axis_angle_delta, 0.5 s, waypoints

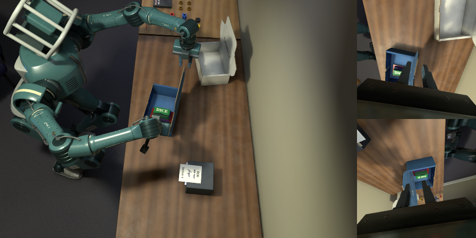R 544 -202 209, 0 54 -84, -100 -3 -2, 28. L 590 132 223, 0 0 -100, 100 0 0, 28. Base. Camera 694 -862 1374, -6 52 -85, 98 20 6

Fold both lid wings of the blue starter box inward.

right position: 4.6 0.4 -0.2; rotation: -0.01 0.33 -0.94 0.2
left position: 0.0 0.0 0.0; rotation: -0.09 -0.25 -0.97 0.5
base: 0.0 0.0 0.0
